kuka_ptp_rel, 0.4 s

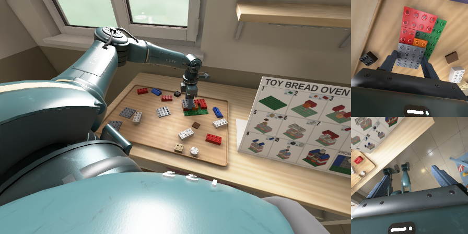R joints -21 137 35 106 -47 83 -143, 393 -265 330, 0 0 -100, 0 -100 0, 110. L joints 95 47 -117 77 -80 69 -16, 531 329 44, 0 -1 -100, -68 -74 1, 63. Torso joints 369. Base. Head 40 48. Camera 86 49 496, 52 43 -74, 64 -77 0

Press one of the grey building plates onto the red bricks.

R: PTP_REL {A1 0.91, A2 -0.73, A3 -0.21, A4 0.81, A5 -0.17, A6 0.15, A7 0.20}
L: PTP_REL {A1 2.84, A2 1.66, A3 0.35, A4 3.26, A5 -0.73, A6 1.84, A7 1.73}
L: GRIP(73.8)
